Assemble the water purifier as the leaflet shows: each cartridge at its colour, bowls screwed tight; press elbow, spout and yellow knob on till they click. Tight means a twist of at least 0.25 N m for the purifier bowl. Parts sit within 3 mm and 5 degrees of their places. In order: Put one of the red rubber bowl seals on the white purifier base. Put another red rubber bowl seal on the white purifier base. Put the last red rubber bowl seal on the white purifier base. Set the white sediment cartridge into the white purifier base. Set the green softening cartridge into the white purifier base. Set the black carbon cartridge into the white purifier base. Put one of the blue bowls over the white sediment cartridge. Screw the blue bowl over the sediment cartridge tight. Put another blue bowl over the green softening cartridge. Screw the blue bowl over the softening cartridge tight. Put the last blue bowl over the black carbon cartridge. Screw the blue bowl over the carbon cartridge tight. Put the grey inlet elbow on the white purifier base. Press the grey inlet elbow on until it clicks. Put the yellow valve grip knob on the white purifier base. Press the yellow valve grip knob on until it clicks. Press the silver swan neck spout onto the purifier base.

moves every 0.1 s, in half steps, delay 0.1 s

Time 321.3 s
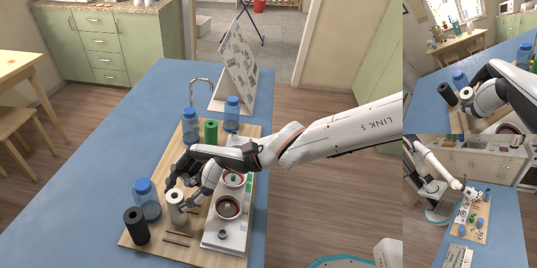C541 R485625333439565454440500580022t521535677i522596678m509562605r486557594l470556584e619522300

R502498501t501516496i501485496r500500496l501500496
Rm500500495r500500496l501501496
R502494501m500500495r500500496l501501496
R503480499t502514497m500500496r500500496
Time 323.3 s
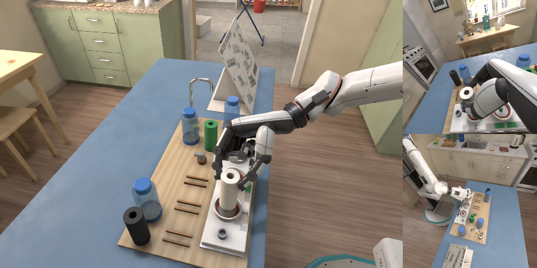C541 R517611337462565434413499549022t521537676i521595678m509564589r486561579l469559572e630520299

R501500498
R500504496
R500508496
R502508497
R501508498
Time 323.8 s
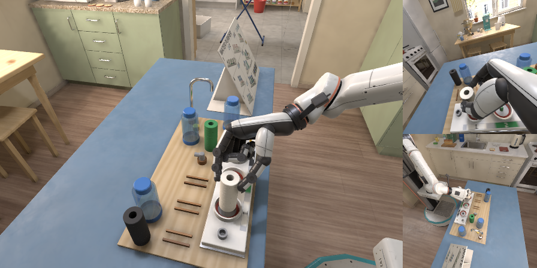C541 R517612336462565434413499549022t521537676i521595678m509564589r486561579l469559572e630520299

R501510498
R501510498
R502508501
R502508501
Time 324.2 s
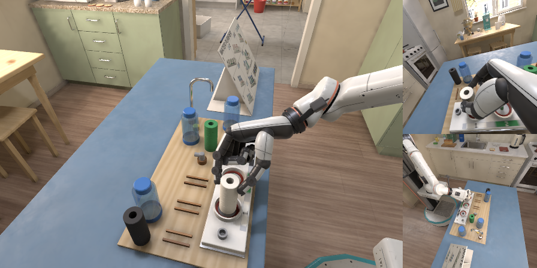C541 R517615336462565434413499549022t521537676i521595678m509564589r486561579l469559572e629520300

R500508500
R501508498
R503508499
R502508501
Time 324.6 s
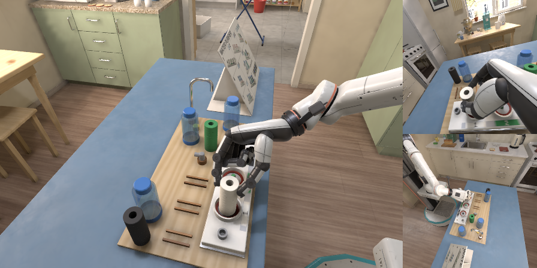C541 R517617336462565434413499549022t521537676i521595678m509564589r486561579l469559572e628521301

R500510500
R500510500
R501508498
R501498498
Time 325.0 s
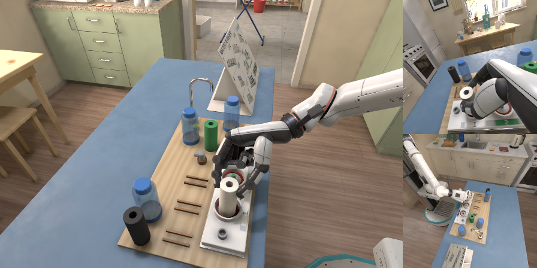C541 R517618336462564434413499549022t522536676i522595678m509564589r486561579l469559572e628521302

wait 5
Rt500508498i501492498
Rt500501500i500499500
Rt500499500i500501500
Rt500499500i500501500
Rt500498500i500502500
Rt500498500i500502500
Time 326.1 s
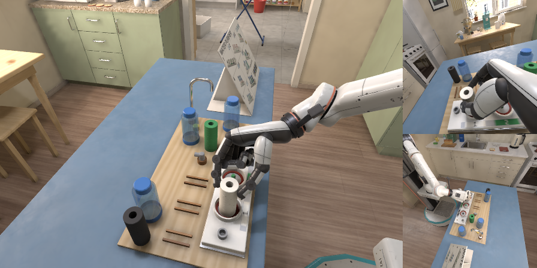C541 R517618336462565434413499549025t521534676i521597678m509564589r486561579l469559572e628521302

Rt500493500i500507500m500498505r500499502l500499502
Rt500495500m500499508r500497509l501497507
Rm500499508r500499507l501498505
Rm500500509r500499504l501498508
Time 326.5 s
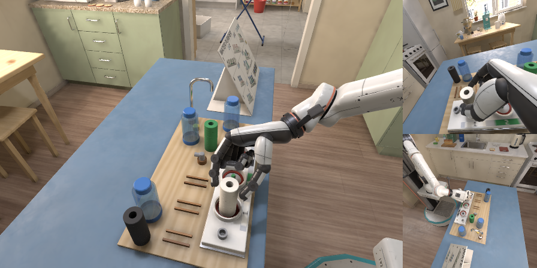C541 R517618336462565434413499549033t521529676i521604678m509563596r486559586l469557577e628521302

Rm500499508r500500503
Rl501499505
Rm500500503r500500503
Rr500500503l500500502
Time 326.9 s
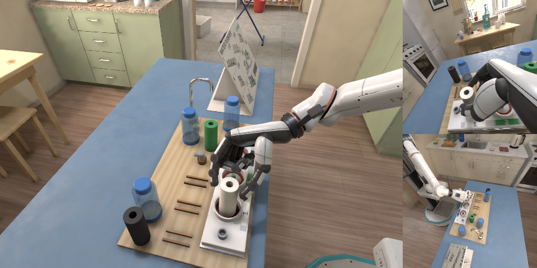C541 R517618336462565434413499549033t521529676i521605678m509562605r486558591l470555584e628521302

Rl500500501
R503494502t500495500i500505500r500499502
R506482510t500492500i500507500r500499502
R508476526500502500500i500506500
R508484546500508500500
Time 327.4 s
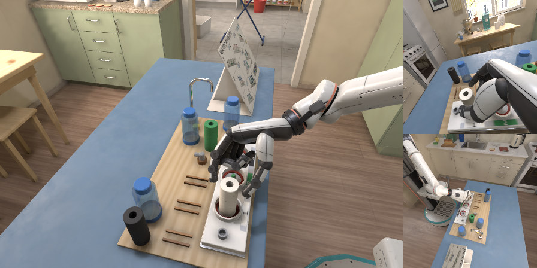C541 R518615339462565434413499550044t521522676i521611678m509562605r486558593l470555585e629521302

R506492566500520500500
R505496584500534500500
R508498592499546502500
R508500592499554502500
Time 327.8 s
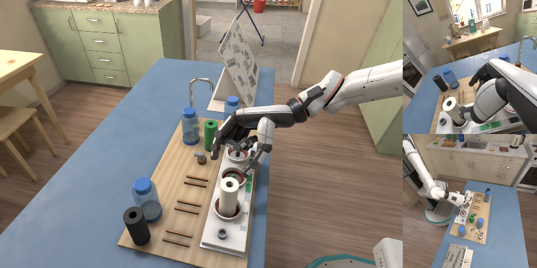C541 R518614357447564444427500568045t521521676i521612678m509562605r486558593l470555585e630521302

R503500592500556500500
R499498591500556500500
R495496585500554500500
R496498576502550501500
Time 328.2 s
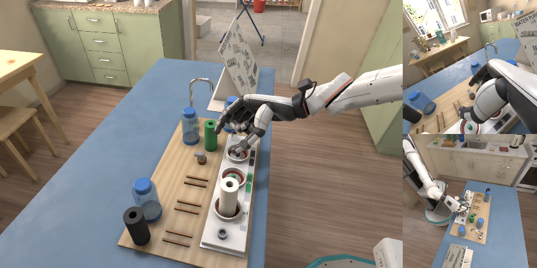C541 R517614378429563468459501591045t521521676i521612678m509562605r486558593l470555585e631520300

R495498569502546501500
R495500566501540498500
R492498567501532498500
R489504556502520501500
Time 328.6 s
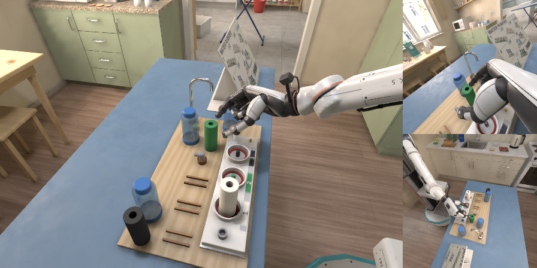C541 R515614395423563489487501599045t521521676i521612678m509562605r486558593l470555585e628521302

R488510537502510501500
R489510519503506499500
R493508505
R498506499500502500500
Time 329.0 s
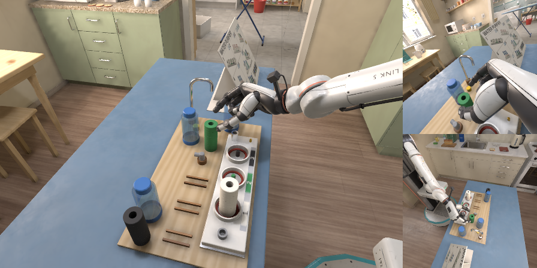C541 R513617400423563493491500600045t521521676i521612678m509562605r486558593l470555585e624522306

hold
hold
hold
R493508496t500504500i500498500
R485518494t500507500i500495500
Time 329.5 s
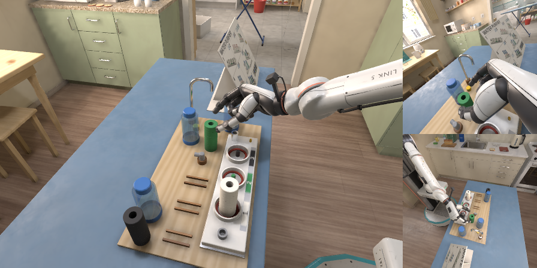C541 R513617400423563494492500600045t521521676i521612678m509562605r486558593l470555585e624522307

R484524496501500498500i500495500
R486522497t500504500i500495500
R488520498t500504500i500495500
R489518499i500495500
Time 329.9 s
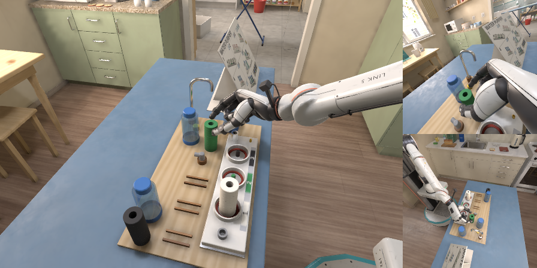C541 R509623399423564494492500600035t521528676i521606678m509562605r486558593l470555585e620524310

Rt500504500i500495500
R500500500t500503500i500495500
Rt500503500i500495500
Rt500503500i499494500
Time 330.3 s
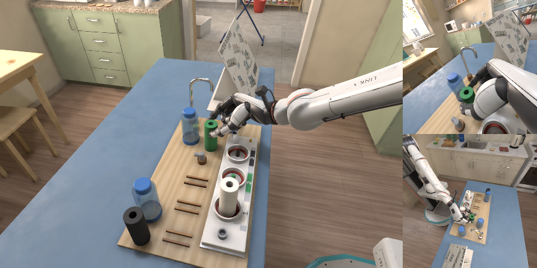C541 R508625400423564494492500600027t521532676i522599678m509562605r486558593l470555585e619524311

Rt500503501i499494500
Rt500503500i500499499
Rt500501500i500497499
Rt500506498i501492498m500500498r500500499l501500499
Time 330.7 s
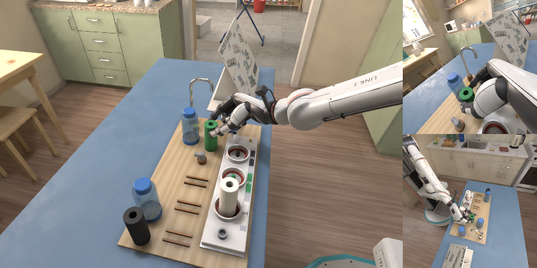C541 R508625400423564494492500600023t521535677i521596678m509562605r486558593l470555585e619524311

R501498498t501511497i502486497m500499495r500500496l501501496
Rt501515497i502484497
Rm500500495r500500496l501501496
Rm500500495r500500496l501501496
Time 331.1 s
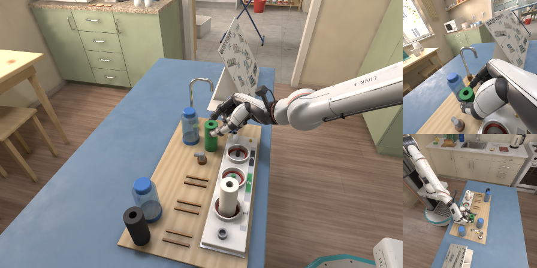C541 R508625400423564494492500600021t521535676i522594678m509561601r486558590l470556581e619524311

Rm500500496r499500496
R501496498m500500496r499501496l500501497
R501484498m500500496r500501496l500501497
R503466495502498501500m500500496r500501496l500501497
